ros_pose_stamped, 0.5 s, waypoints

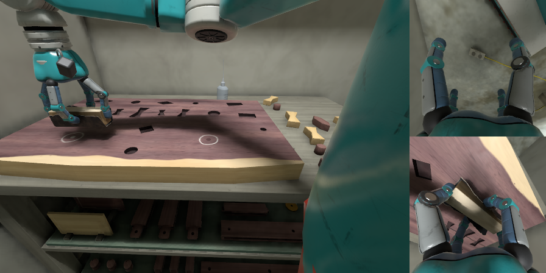R 558 -176 897, 1 -3 -100, 81 59 -1, 106, tips 0 -57 122, 22 0 122, 0 63 123, -23 0 123. L 45 375 378, 0 0 -100, 0 -100 0, 126, tips 0 73 123, 73 0 123, 0 -73 123, -73 0 123. Base. Head -52 30. Camera 132 -71 1040, 53 -68 -50, -79 -61 0
right_pose: {position: {x: 0.5581, y: -0.1759, z: 0.8971}, orientation: {x: 0.453, y: 0.891, z: -0.012, w: 0.013}}
right_gripper: {position: 0.1062}
right_thumb: {thumb_x: 0.0000, thumb_y: -0.0565, thumb_z: 0.1219}
right_index: {index_x: 0.0218, index_y: 0.0000, index_z: 0.1218}
right_middle: {middle_x: 0.0000, middle_y: 0.0631, middle_z: 0.1233}
right_ring: {ring_x: -0.0230, ring_y: 0.0000, ring_z: 0.1226}
left_pose: {position: {x: 0.0447, y: 0.3747, z: 0.3784}, orientation: {x: 1.000, y: -0.001, z: 0.000, w: 0.001}}
left_gripper: {position: 0.1261}
left_thumb: {thumb_x: 0.0000, thumb_y: 0.0727, thumb_z: 0.1231}
left_index: {index_x: 0.0728, index_y: 0.0000, index_z: 0.1231}
left_middle: {middle_x: 0.0000, middle_y: -0.0728, middle_z: 0.1231}
left_ring: {ring_x: -0.0728, ring_y: 0.0000, ring_z: 0.1231}
base: {forward: 0.0000, left: 0.0000, turn_left: 0.000}
head: {pan: -0.909, tilt: 0.527}

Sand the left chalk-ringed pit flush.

right_pose: {position: {x: 0.5864, y: -0.1563, z: 0.8781}, orientation: {x: 0.453, y: 0.891, z: -0.011, w: 0.018}}
right_gripper: {position: 0.0915}
right_thumb: {thumb_x: 0.0000, thumb_y: -0.0189, thumb_z: 0.1164}
right_index: {index_x: -0.0132, index_y: 0.0000, index_z: 0.0972}
right_middle: {middle_x: 0.0000, middle_y: 0.0120, middle_z: 0.1173}
right_ring: {ring_x: 0.0139, ring_y: 0.0000, ring_z: 0.0968}
left_pose: {position: {x: 0.0445, y: 0.3748, z: 0.3784}, orientation: {x: 1.000, y: -0.001, z: 0.000, w: 0.000}}
base: {forward: 0.0000, left: -0.0001, turn_left: 0.000}
